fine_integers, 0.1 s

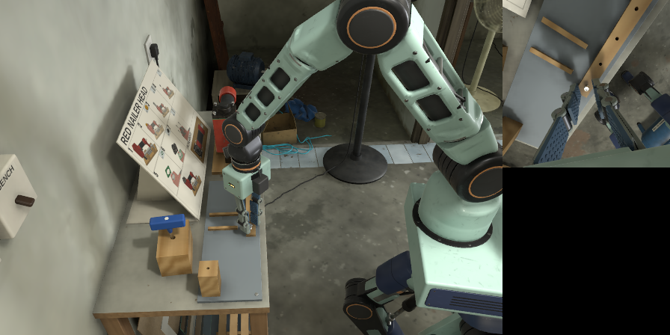R 459 -35 43, 0 0 -100, -53 -85 0, 24. Base. Camera 293 633 783, 17 -75 -64, -98 -19 -4
45853,-3506,4290,30169,-8692,-7,2369,0,0,0

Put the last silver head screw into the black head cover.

45850,-3507,4290,30168,-8693,-7,0,-1,-8,-2
